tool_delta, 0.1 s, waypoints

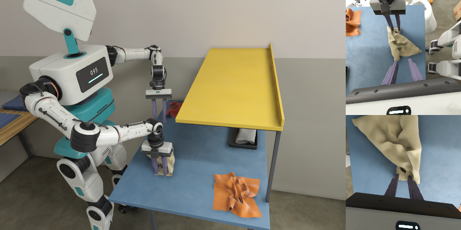R -127 827 852, 1 100 0, 96 -1 -27, 31. L -128 694 1088, -4 90 -42, -99 0 10, 37. Base. Camera 841, -4 52 85, 100 9 0

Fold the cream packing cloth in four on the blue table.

R500498504501499499495 L501499501 B500500500
